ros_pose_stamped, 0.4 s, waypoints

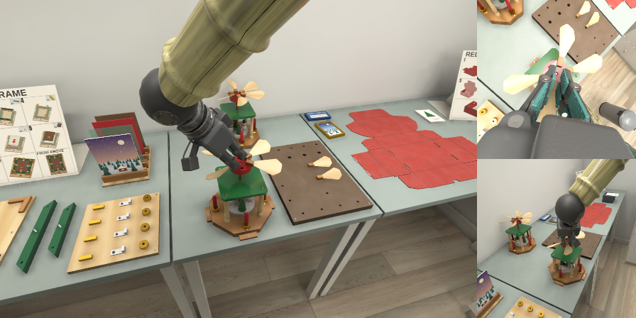R 539 96 221, 43 -34 -84, -61 -80 0, 11. Camera 133 14 574, 74 13 -66, 17 -99 0
pose: {position: {x: 0.5394, y: 0.0961, z: 0.2211}, orientation: {x: 0.908, y: -0.306, z: 0.271, w: 0.093}}
gripper: {position: 0.0113}

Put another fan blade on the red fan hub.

pose: {position: {x: 0.5391, y: 0.0959, z: 0.2210}, orientation: {x: 0.907, y: -0.306, z: 0.273, w: 0.094}}
gripper: {position: 0.0263}
